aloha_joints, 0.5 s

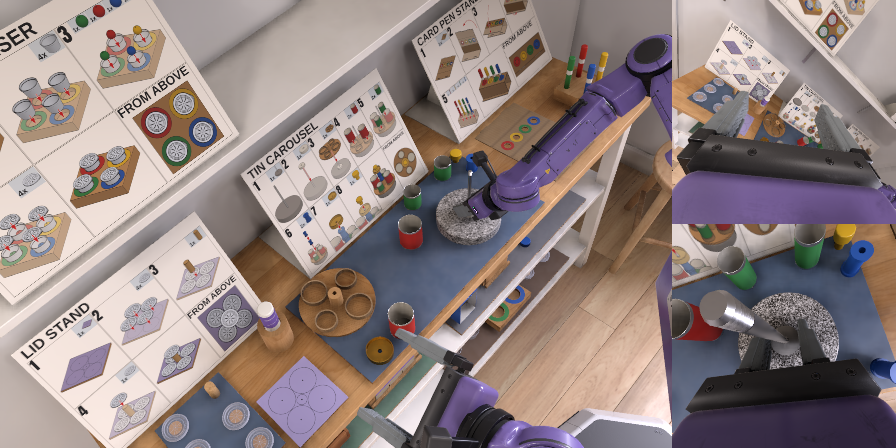R joints 121 82 30 125 11 78 81, 464 -425 59, 48 -40 -78, -64 -77 0, 39. L joints 152 77 57 130 69 41 55, 519 183 478, 83 -49 -26, -35 -83 44, 94. Torso joints 756. Camera 423 466 1173, 24 -57 -79, -97 -20 -15
[2.650, 1.345, 0.996, 2.266, 1.198, 0.723, 0.952, 1.00, 2.104, 1.424, 0.524, 2.185, 0.185, 1.362, 1.418, 0.41, 0.756]

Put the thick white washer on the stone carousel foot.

[2.650, 1.345, 0.996, 2.266, 1.198, 0.723, 0.952, 1.00, 2.092, 1.415, 0.522, 2.178, 0.182, 1.348, 1.437, 0.52, 0.756]
